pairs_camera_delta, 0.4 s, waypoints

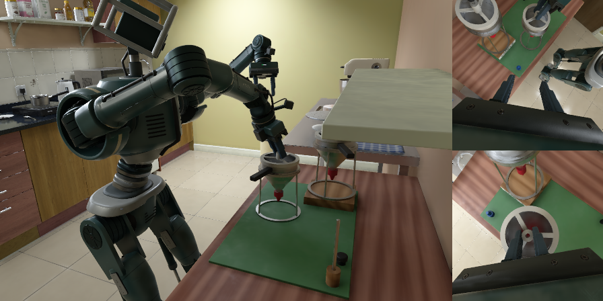R 170 7 991, 42 78 47, 45 27 -85, 21. L 153 -226 1225, 5 98 -18, -100 4 -3, 52. Base. Camera 533, -3 -95 -31

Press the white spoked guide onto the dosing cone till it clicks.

R: position x=-1 y=+10 z=+3 rotation rx=-0.4 ry=-0.4 rz=+1.5 grip=-10 | L: position x=+2 y=+1 z=+0 rotation rx=+0.0 ry=+0.0 rz=+0.1 | base forward=+0 left=+0 turn_left=+0.0
